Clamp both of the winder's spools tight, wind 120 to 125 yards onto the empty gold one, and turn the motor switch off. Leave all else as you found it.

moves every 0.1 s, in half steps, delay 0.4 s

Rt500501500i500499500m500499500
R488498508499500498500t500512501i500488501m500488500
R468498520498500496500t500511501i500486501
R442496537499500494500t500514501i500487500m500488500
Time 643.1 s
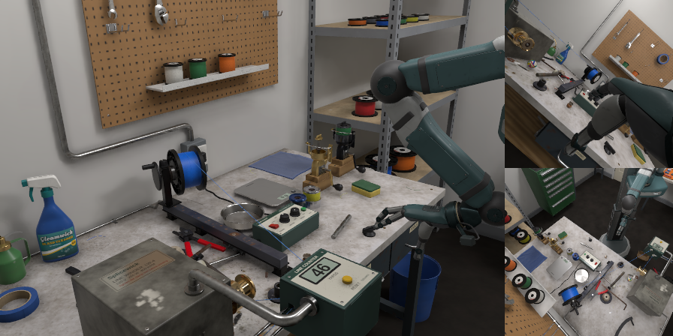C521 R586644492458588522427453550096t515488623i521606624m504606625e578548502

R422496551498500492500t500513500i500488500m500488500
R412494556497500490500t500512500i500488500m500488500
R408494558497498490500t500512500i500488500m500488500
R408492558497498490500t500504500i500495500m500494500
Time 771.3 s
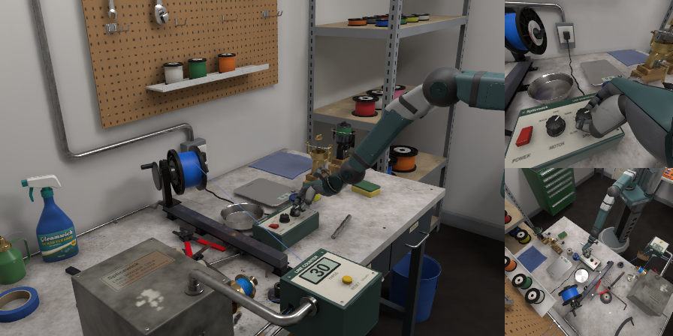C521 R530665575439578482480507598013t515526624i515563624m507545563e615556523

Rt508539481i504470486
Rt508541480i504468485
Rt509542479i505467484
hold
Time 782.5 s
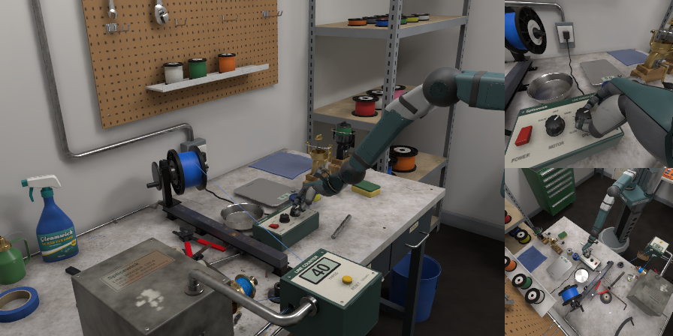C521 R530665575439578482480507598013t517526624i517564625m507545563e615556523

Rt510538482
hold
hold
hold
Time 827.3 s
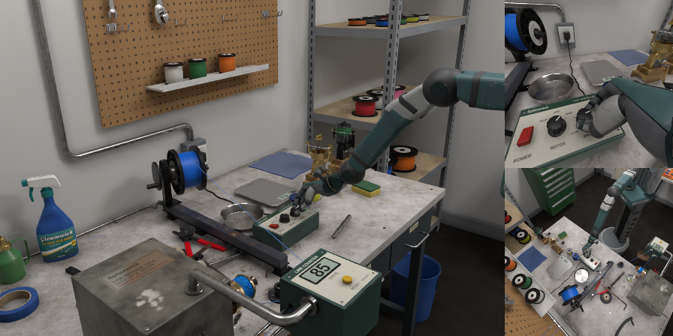C521 R530665575439577482480507598013t515527624i515564625m507545563e615556523

hold
hold
hold
hold
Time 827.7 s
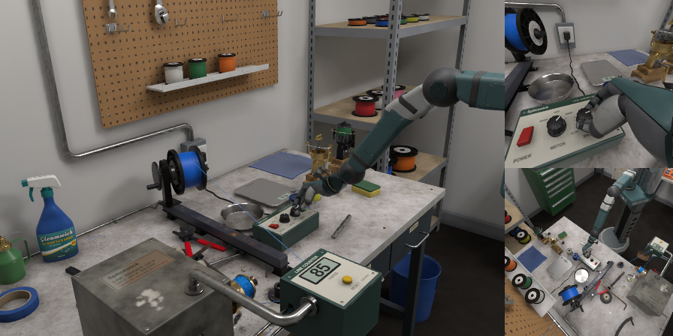C521 R530665575439577482480507598013t515527624i515564625m507545563e615556523

hold
hold
hold
hold
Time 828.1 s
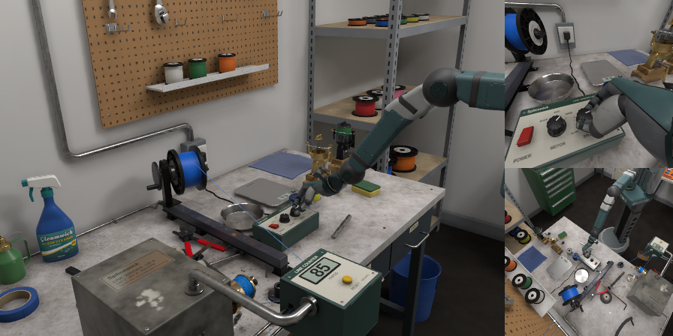C521 R530665575439577482480507598013t515527624i515564625m507545563e615556523

hold
hold
hold
hold
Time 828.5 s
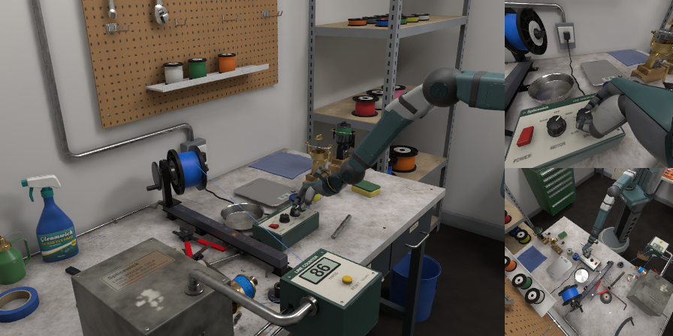C521 R530665575439577482480507598013t515527624i515564625m507545563e615556523

hold
hold
hold
hold
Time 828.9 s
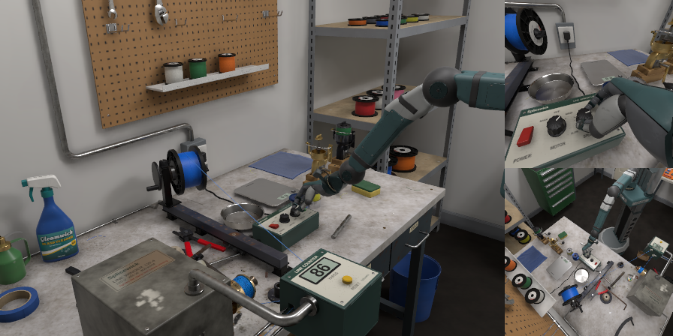C521 R530665575439577482480507598013t515527624i515564625m507545563e615556523

hold
hold
hold
hold
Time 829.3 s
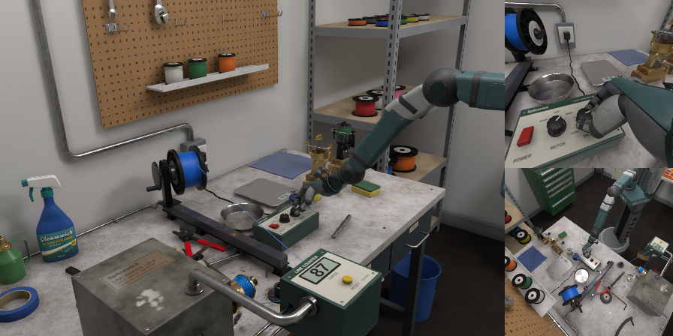C521 R530665575439577482480507598013t515527624i515564625m507545563e615556523

hold
hold
hold
hold
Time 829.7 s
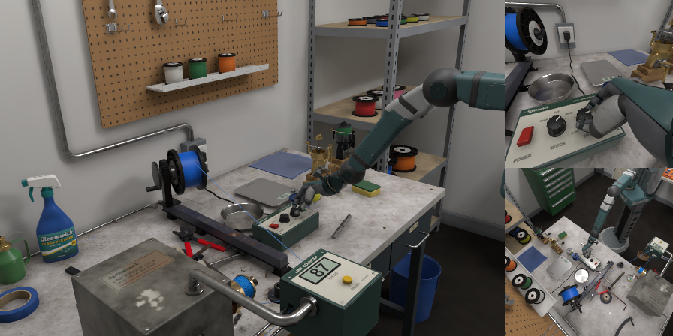C521 R530665575439577482480507598013t515527624i515564625m507545563e615556523

hold
hold
hold
hold
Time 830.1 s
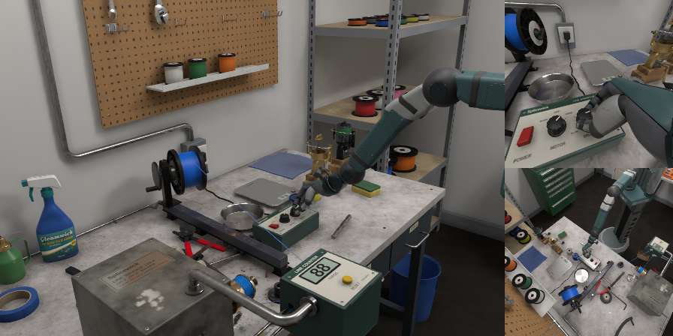C521 R530665575439577482480507598013t515527624i515564625m507545563e615556523

hold
hold
hold
hold
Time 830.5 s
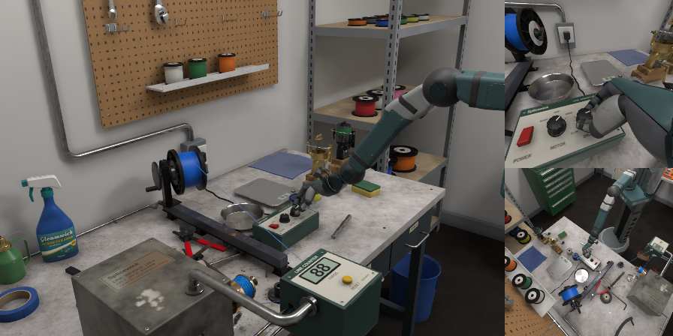C521 R530665575439577482480507598013t515527624i515564625m507545563e615556523

hold
hold
hold
hold
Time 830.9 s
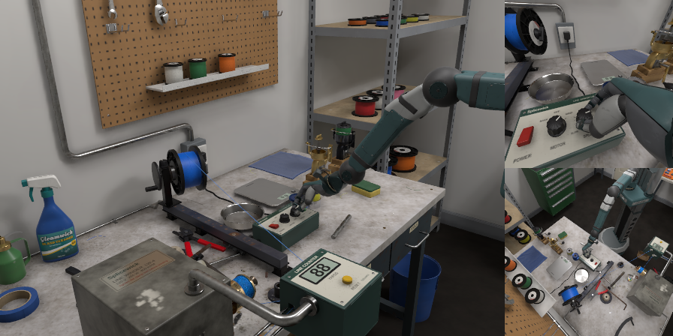C521 R530665575439577482480507598013t515527624i515564625m507545563e615556523

hold
hold
hold
hold
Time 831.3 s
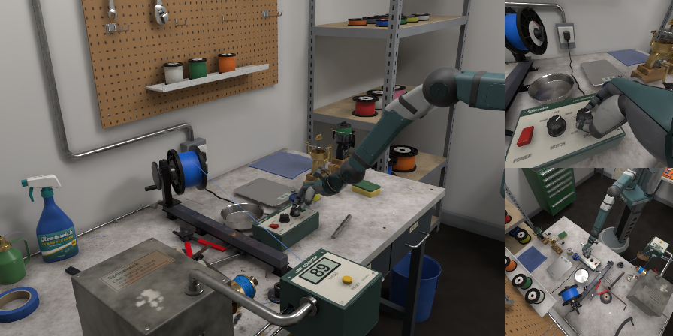C521 R530665575439577482480507598013t515527624i515564625m507545563e615556523

hold
hold
hold
hold
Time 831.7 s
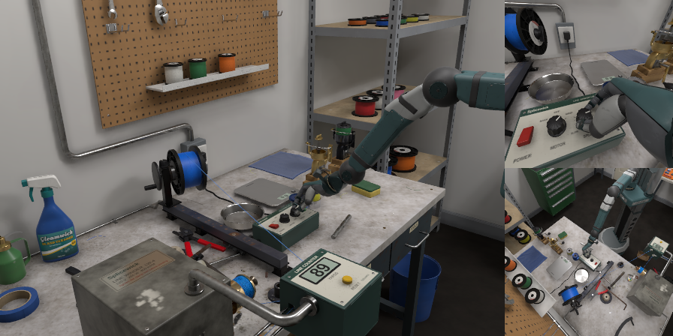C521 R530665575439577482480507598013t515527624i515564625m507545563e615556523

hold
hold
hold
hold
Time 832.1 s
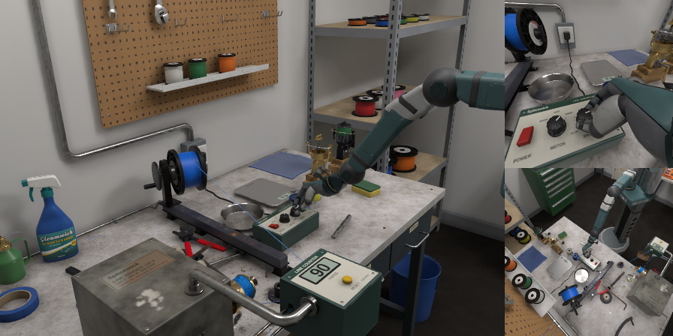C521 R530665575439577482480507598013t515527624i515564625m507545563e615556523

hold
hold
hold
hold
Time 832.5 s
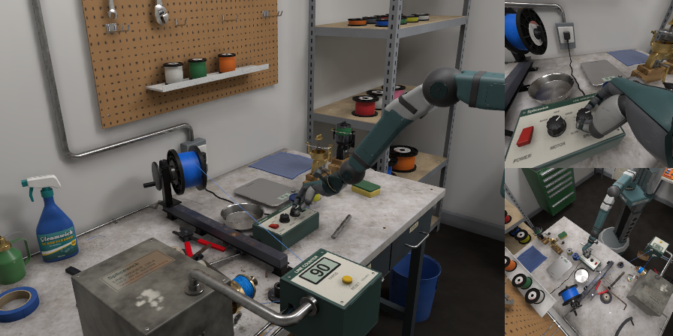C521 R530665575439577482480507598013t515527624i515564625m507545563e615556523

hold
hold
hold
hold
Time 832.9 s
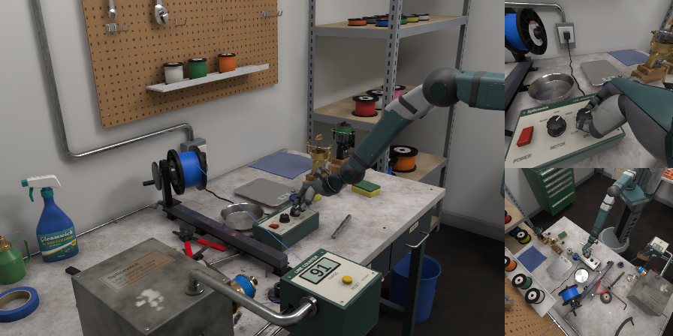C521 R530665575439577482480507598013t515527624i515564625m507545563e615556523

hold
hold
hold
hold
